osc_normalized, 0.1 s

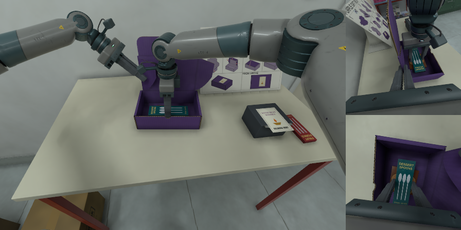R 601 116 33, 0 0 -100, 99 17 0, 55. L 662 228 142, 10 -70 -70, -99 -14 -1, 5. Base. Head 10 45. Camera 136 16 477, 70 12 -71, 17 -99 0

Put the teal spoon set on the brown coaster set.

[0.000, 0.000, 0.000, 0.000, 0.000, 0.000, 0.29, 0.000, 0.000, 0.000, 0.000, 0.000, 0.000, 0.94, 0.000, 0.000, 0.000, 0.000, 0.000]
